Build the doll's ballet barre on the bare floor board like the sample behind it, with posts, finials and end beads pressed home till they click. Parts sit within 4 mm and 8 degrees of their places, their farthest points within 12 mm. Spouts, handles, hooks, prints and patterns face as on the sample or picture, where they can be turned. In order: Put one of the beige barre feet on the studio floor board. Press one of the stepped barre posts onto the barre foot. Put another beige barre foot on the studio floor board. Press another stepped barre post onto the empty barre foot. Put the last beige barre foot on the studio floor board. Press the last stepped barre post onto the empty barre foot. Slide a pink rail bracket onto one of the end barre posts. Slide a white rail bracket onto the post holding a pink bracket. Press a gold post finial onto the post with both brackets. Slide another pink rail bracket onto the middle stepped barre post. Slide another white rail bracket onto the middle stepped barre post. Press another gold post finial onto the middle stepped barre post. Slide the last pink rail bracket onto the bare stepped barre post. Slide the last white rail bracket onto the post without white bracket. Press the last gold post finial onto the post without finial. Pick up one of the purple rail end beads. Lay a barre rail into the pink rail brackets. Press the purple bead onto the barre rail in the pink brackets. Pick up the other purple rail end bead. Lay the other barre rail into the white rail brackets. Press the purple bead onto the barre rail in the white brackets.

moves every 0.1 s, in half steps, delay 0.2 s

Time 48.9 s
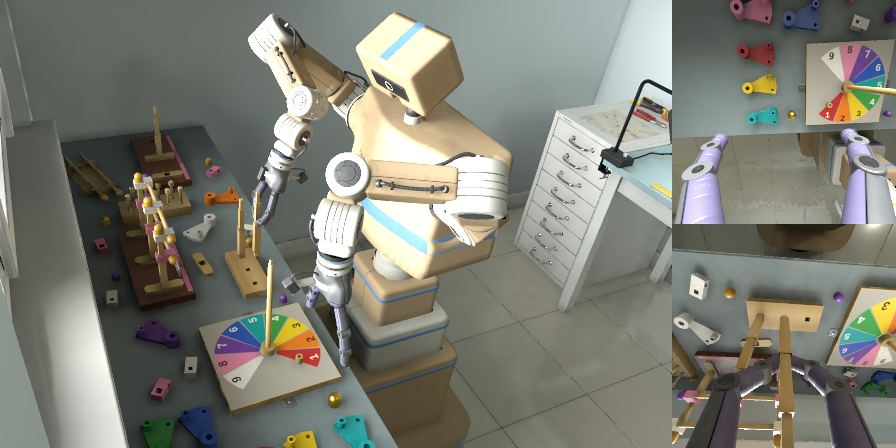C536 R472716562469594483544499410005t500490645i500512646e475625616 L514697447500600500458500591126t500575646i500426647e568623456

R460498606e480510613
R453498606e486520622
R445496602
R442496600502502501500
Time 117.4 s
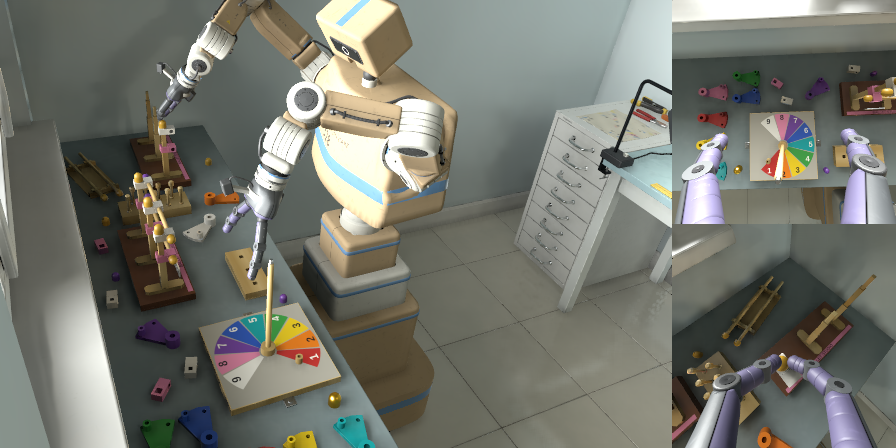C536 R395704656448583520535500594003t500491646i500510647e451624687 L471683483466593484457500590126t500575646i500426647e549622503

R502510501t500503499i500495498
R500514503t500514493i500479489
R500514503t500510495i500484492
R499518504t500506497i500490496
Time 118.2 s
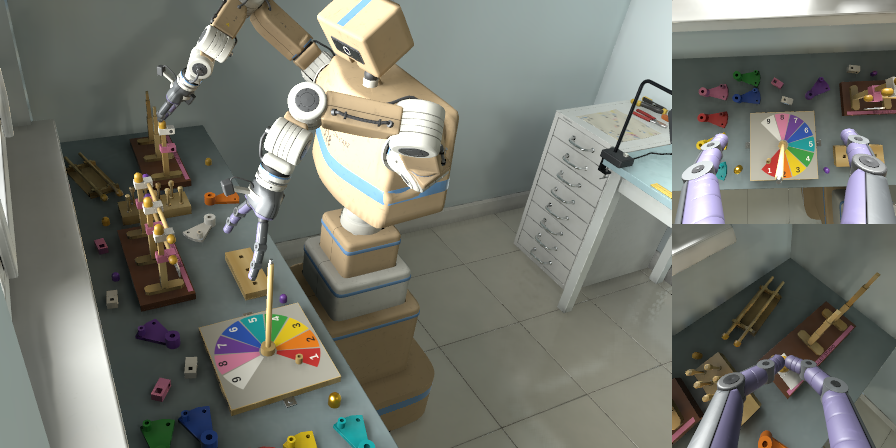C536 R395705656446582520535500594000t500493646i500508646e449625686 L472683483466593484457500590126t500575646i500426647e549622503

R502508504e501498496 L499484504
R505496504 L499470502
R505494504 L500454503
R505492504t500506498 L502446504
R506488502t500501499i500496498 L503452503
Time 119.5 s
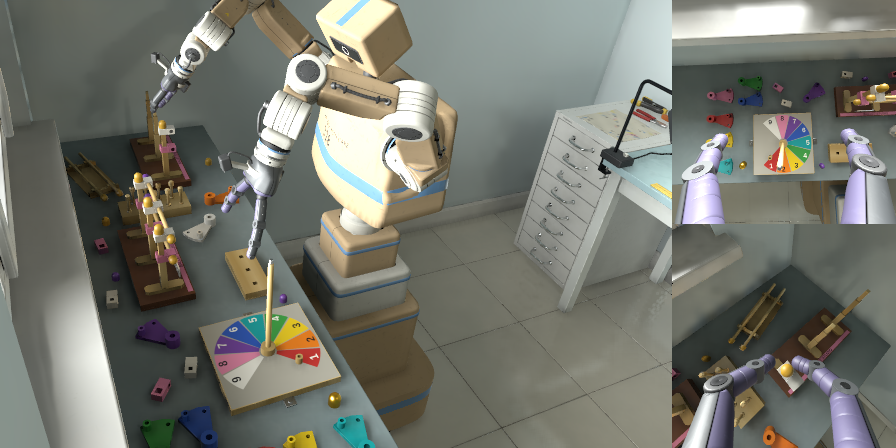C536 R392694654448583520535500594019t500482646i500517646e454620684 L471671483466593484457500590126t500575646i500426647e546617509

hold
hold
hold
B499504508
B496511523
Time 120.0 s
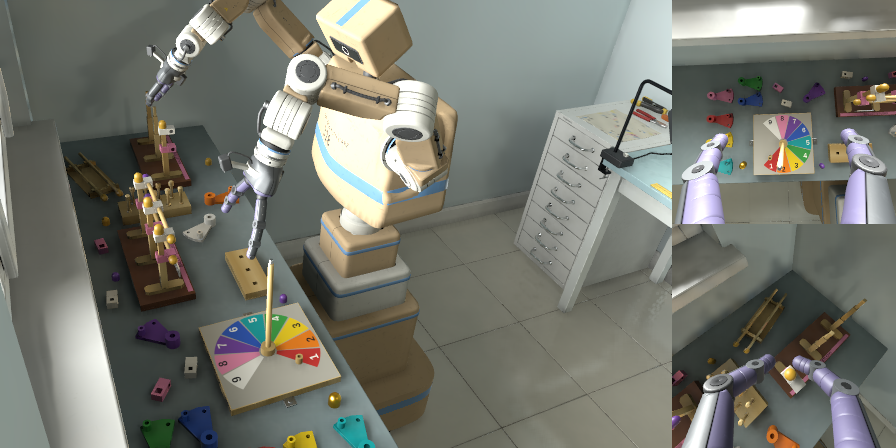C536 R390691653448583520535500594019t500482646i500518646e454619684 L471671483466593484457500590126t500575646i500426647e546617509

R504494498 B493518539
B491524552
B489529562
B487533569
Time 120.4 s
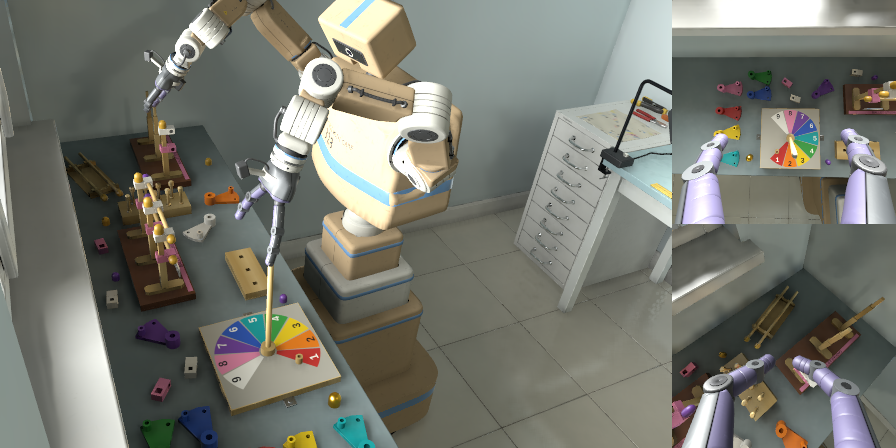C536 R392691637446583515527500596019t500482646i500518646e454619669 L487671474468593481450500587126t500575646i500426647e564617505

B486533571
B487531568
B488530564
B491524551
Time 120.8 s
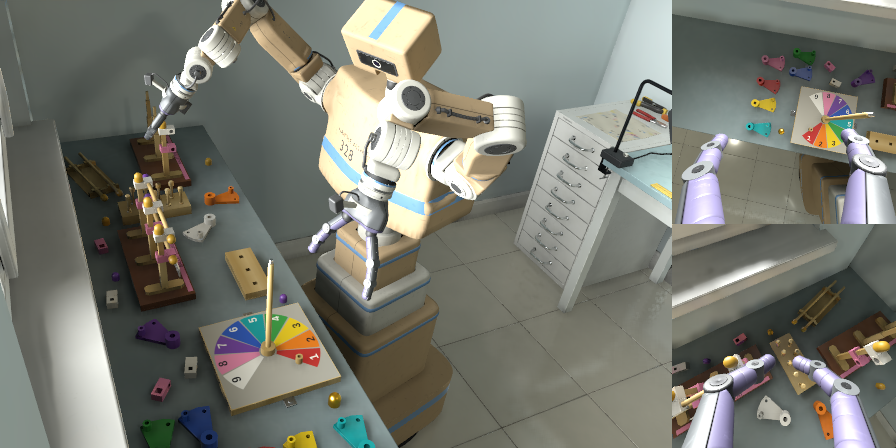C536 R402690601444583506510499600019t500482646i500518646e456619647 L523671457471593476436500576126t500575646i500426647e590617502

B493519540
B496511523
B499505511
B503504513
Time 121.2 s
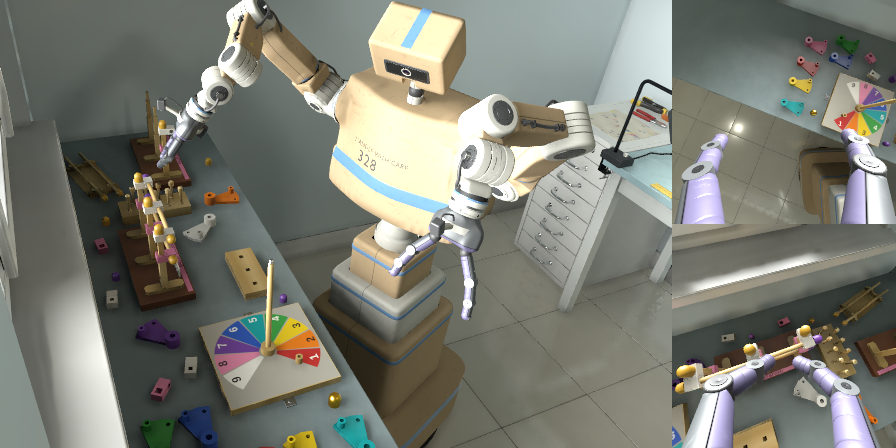C536 R416690571444583497493499600019t500482646i500518646e461619625 L559671448475593472424500565126t500575646i500426647e617617503

B507509526
B510515541
B512519554
B515523564
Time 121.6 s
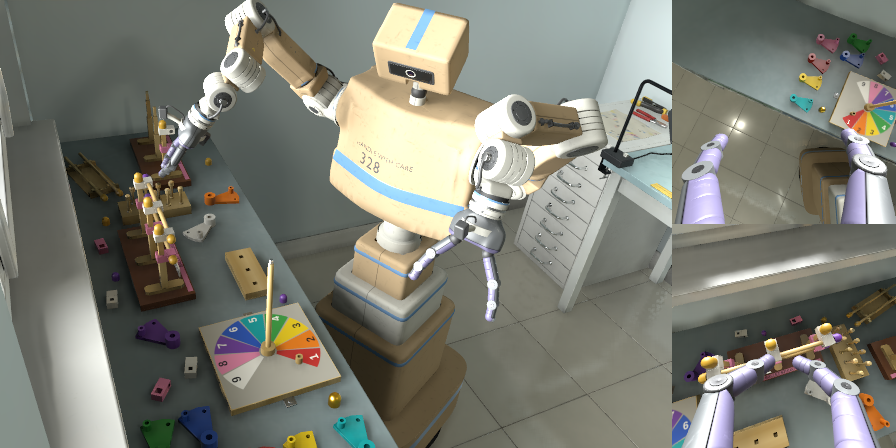C536 R419691558445583493486500599019t500482646i500518646e462619611 L570671445478593470420500560126t500575646i500426647e628617503

B516525570
B516525569
B515524567
B514522561
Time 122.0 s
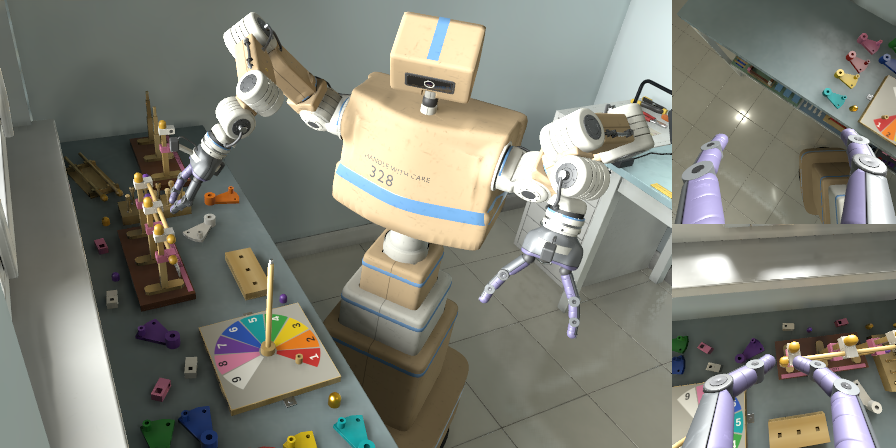C536 R436691518447583482468499595019t500482646i500518646e467619578 L606671437484593467410500543126t500575646i500426647e651617506

B511518551
B508513535
B505507520
hold
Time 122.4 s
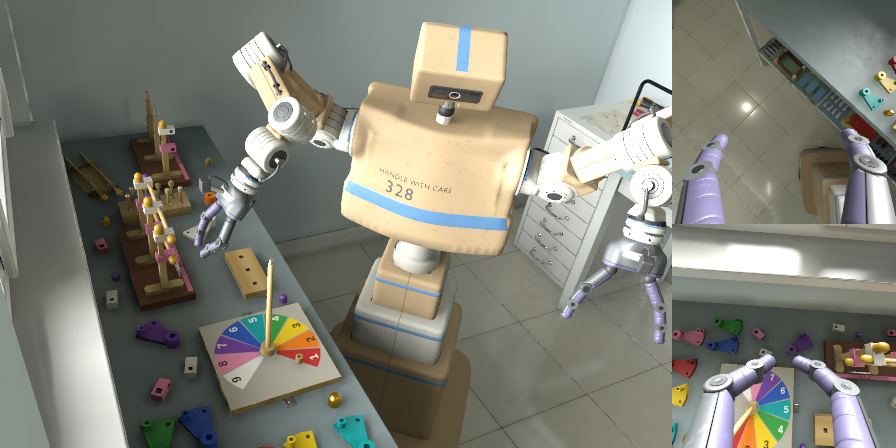C536 R456691488450583474453499588019t500482646i500518646e475619555 L637671436489593464404500528126t500575646i500426647e668617511

hold
hold
hold
hold
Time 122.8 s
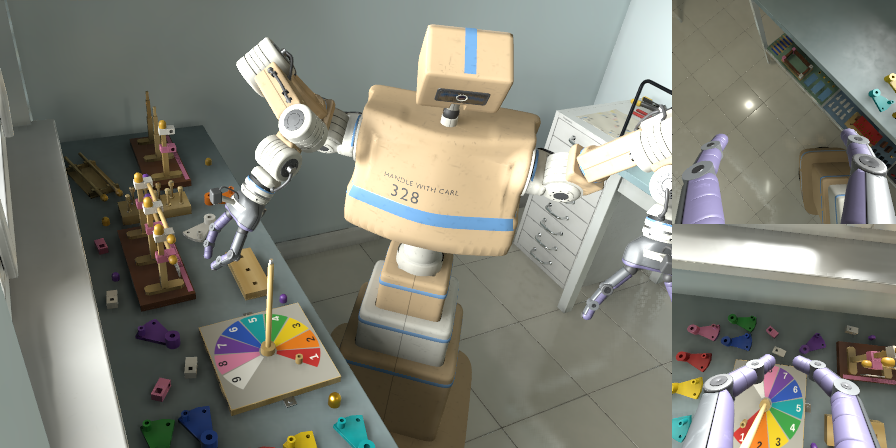C536 R458691484451583473451500587019t500482646i500518646e476619553 L640671436491593464403500525126t500575646i500426647e669617511

hold
hold
R493512497501494498500t500493500i500507500
R485528490501486498500t500492500i500508500
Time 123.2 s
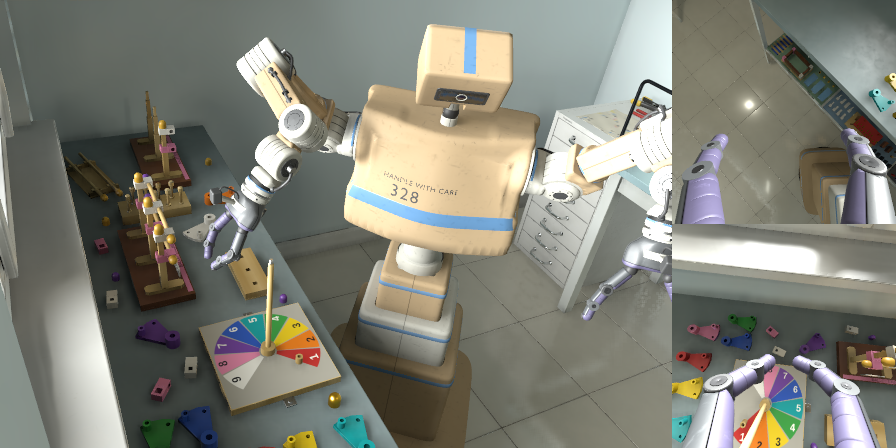C536 R458691484451583473451500587019t500482646i500518646e476619553 L641671436491593464403500525126t500575646i500426647e669617511

R474546484503476497500
R468558479503468497500
R466568475501464496500e435562501
R465570474501462496500e431576503
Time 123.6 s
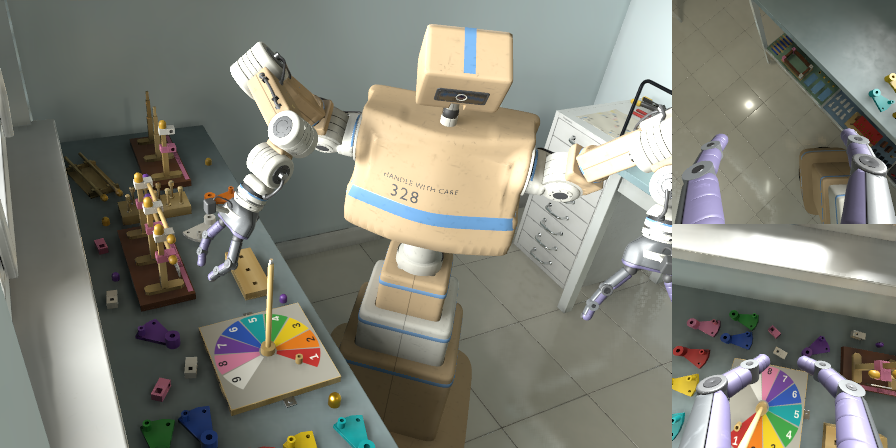C536 R455697482455584469442499582033t500475646i500524646e472623553 L640671436490593464403500526126t500575646i500426647e669617511

R462570474500462497500e437580505
R463570473498462499500e445580507
R466570472497462500500e452580508
R465568474496464499500e462576505
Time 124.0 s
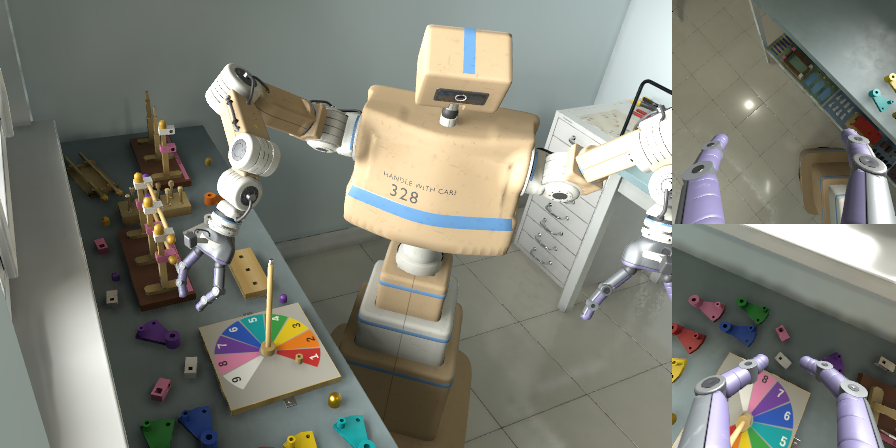C536 R448712476467586461423499563035t500474646i500526646e459637554 L640671436491593464403500526126t500575646i500426647e669617511

R463574473494462501500e471570504
R464574471494464501500
R467578471494466501500
R472574472493468502500
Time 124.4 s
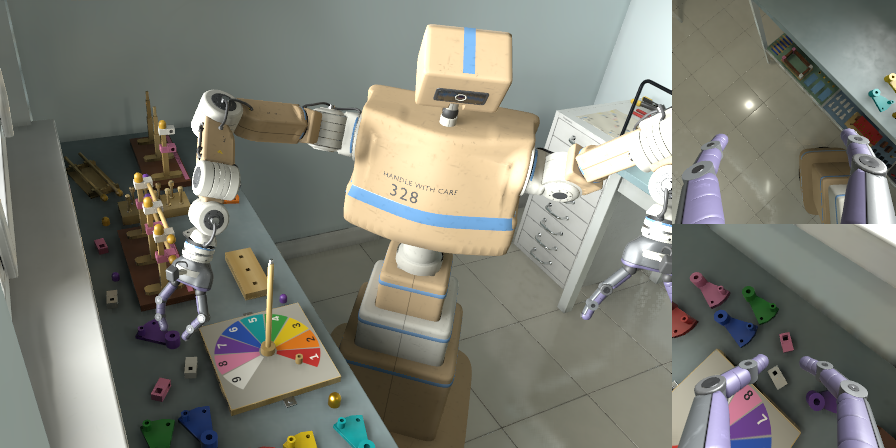C536 R440728469479585452409500540035t500474646i500526646e450652555 L640671436491593464403500526126t500575646i500426647e669617511

R482558480493478502500
R493538487496490502500
R499518494497496500500
hold
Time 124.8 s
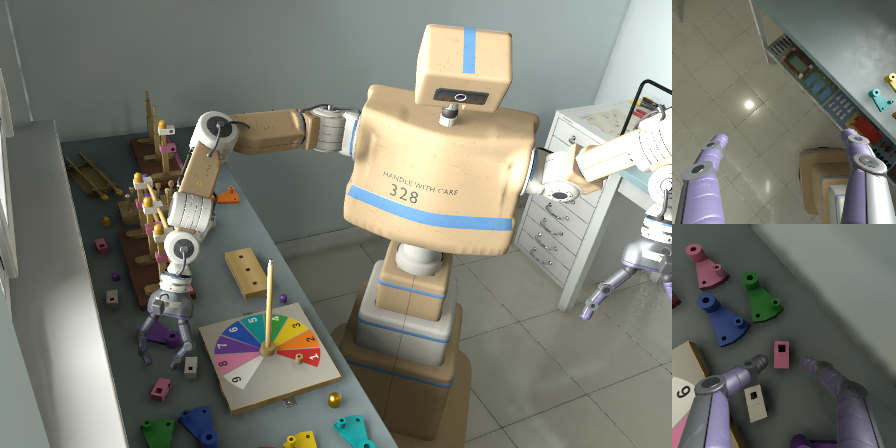C536 R434745463489583446402500519035t500474646i500526646e450664552 L640671436491593464403500526126t500575646i500426647e669617511

hold
hold
hold
hold
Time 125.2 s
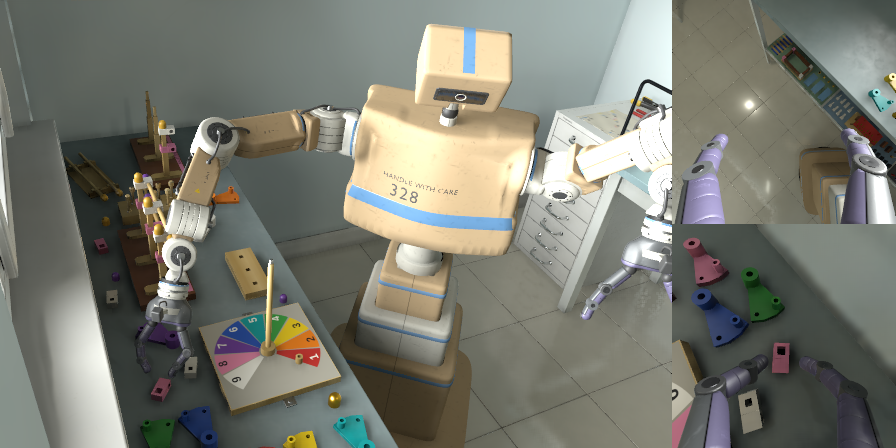C536 R433747462490583445402500518035t500474646i500526646e450665552 L640671436491593464403500526126t500575646i500426647e669617511

R503496500
R504496501
R504496501
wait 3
R503512497
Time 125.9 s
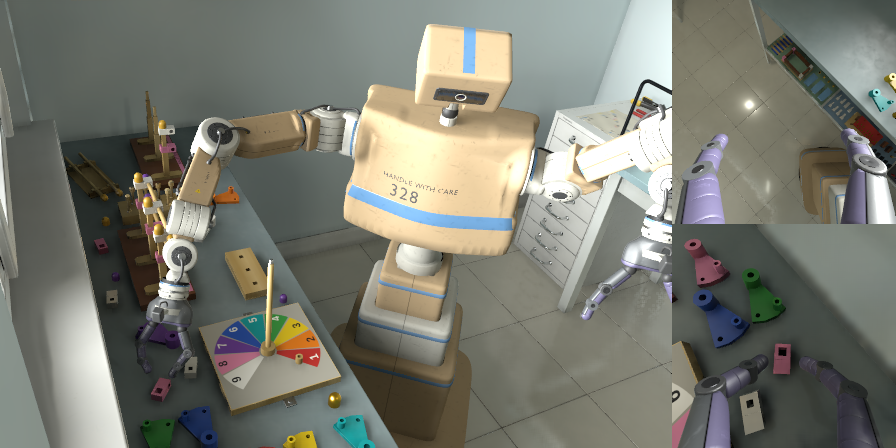C536 R434747462490583445402500518035t500474646i500526646e450665551 L640671436491593464403500526126t500575646i500426647e669617511

R502526491
R502534488
R500534490t500505500i500495500
R501528493t500503499i500496499
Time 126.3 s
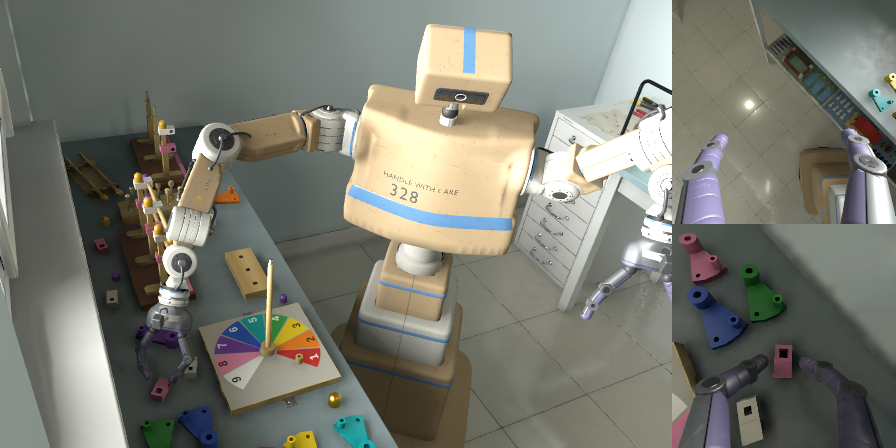C536 R434752460490583445402500518035t500474646i500526646e452668549 L640671436491593464403500526126t500575646i500426647e669617511

R501518496500500500500t500514496i500480493
Rt500504500i500496500
R502500501i500499502
Rt500508498i500488497
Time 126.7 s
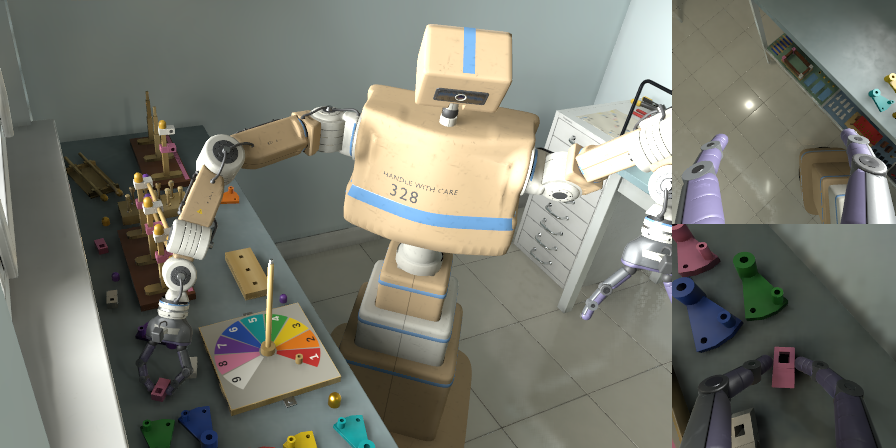C536 R434757458490583445402500518020t500481644i500517644e453672546 L640671436491593464403500526126t500575646i500426647e669617511

Rt500521490i500468483
Rt500531482i500455469
R502494504t500529483i500458471
R502482504t500531483i500456471
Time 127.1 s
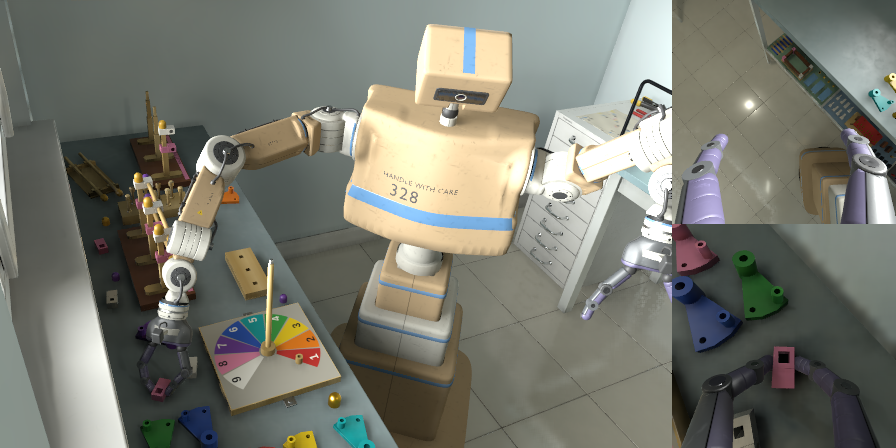C536 R434757458490583445402500518018t500482645i500517645e454672546 L640671436491593464403500526126t500575646i500426647e669617511

R504464501i500456470
R517444495500498500500
R532426490500496500500
R548418485503494500500
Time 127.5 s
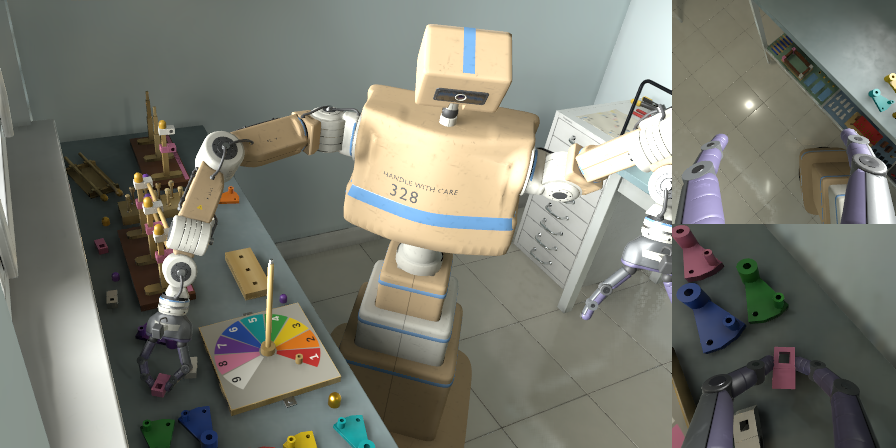C536 R435750458490583445402500517017t500483644i500517645e453668547 L640671436491593464403500526126t500575646i500426647e669617511

R560414480503492500500
R566416476502490501500
R569416476500488500500
R571416476500488500500
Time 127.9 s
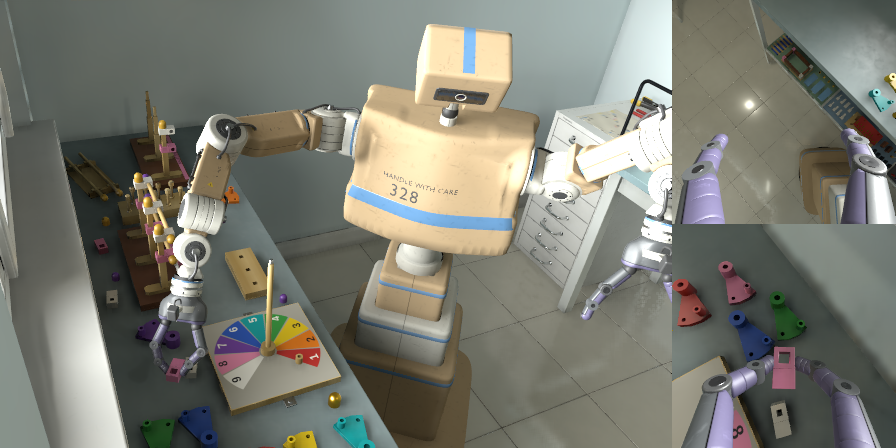C536 R445735454493583445401500513017t500483644i500517645e454660546 L640671436491593464403500525126t500575646i500426647e669617511

R570420477500490500500
R569420476500490500500
R569420476501490498500
R570420477501490498500
